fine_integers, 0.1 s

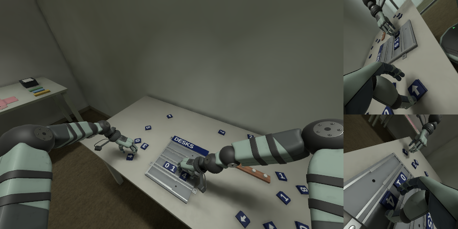R 428 -57 47, 0 1 -100, 55 83 1, 47, tips 13 10 105, 20 69 105, 5 70 105, -9 34 55. L 539 255 50, -1 0 -100, 3 100 0, 47, tips 13 -9 104, 20 -69 106, 6 -69 106, -8 -34 55. Base. Camera 141 3 642, 78 2 -62, 3 -100 0
42807,-5722,4725,9058,30078,143,4717,1282,978,10461,1982,6927,10536,497,6983,10466,-850,3386,5521,53857,25502,4958,-418,-31343,40,4732,1253,-928,10445,1955,-6918,10577,564,-6922,10555,-828,-3383,5545,0,0,0

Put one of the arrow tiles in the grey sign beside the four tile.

42849,-5630,4124,8511,30160,175,4741,1306,986,10459,1978,6965,10534,496,6975,10469,-848,3385,5531,53870,25602,4023,-352,-31341,40,4752,1267,-930,10447,1952,-6940,10577,562,-6956,10574,-831,-3330,5562,13,9,3
